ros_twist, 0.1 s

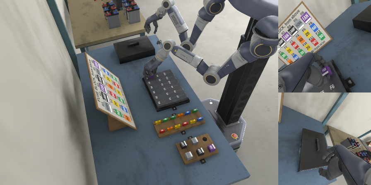R 382 -450 168, 0 1 -100, 83 -56 0, 30, tips 15 25 124, 21 69 125, 4 69 125, -12 70 122, -28 72 109. L 502 -138 63, 1 0 -100, -100 2 -1, 22, tips 15 -28 124, 23 -65 125, 7 -65 125, -10 -42 56, -22 -42 51. Base. Camera 785 795 993, -13 -65 -75, -95 29 -8

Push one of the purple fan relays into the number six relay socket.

right_twist: {linear: {x: 0.000, y: 0.000, z: 0.000}, angular: {x: 0.00, y: 0.00, z: 0.00}}
right_gripper: {position: 0.030}
right_thumb: {thumb_x: 0.000, thumb_y: 0.000, thumb_z: 0.000}
right_index: {index_x: 0.000, index_y: 0.000, index_z: 0.000}
right_middle: {middle_x: 0.000, middle_y: 0.000, middle_z: 0.000}
right_ring: {ring_x: 0.000, ring_y: 0.000, ring_z: 0.000}
right_little: {little_x: 0.000, little_y: 0.000, little_z: 0.000}
left_twist: {linear: {x: 0.002, y: -0.001, z: 0.038}, angular: {x: 0.00, y: 0.00, z: 0.00}}
left_gripper: {position: 0.009}
left_thumb: {thumb_x: 0.000, thumb_y: 0.110, thumb_z: 0.020}
left_index: {index_x: 0.010, index_y: -0.040, index_z: 0.010}
left_middle: {middle_x: 0.000, middle_y: -0.040, middle_z: 0.010}
left_ring: {ring_x: 0.002, ring_y: 0.002, ring_z: -0.009}
left_little: {little_x: 0.000, little_y: 0.000, little_z: 0.000}
cmd_vel: {linear: {x: 0.000, y: 0.000}, angular: {z: 0.00}}
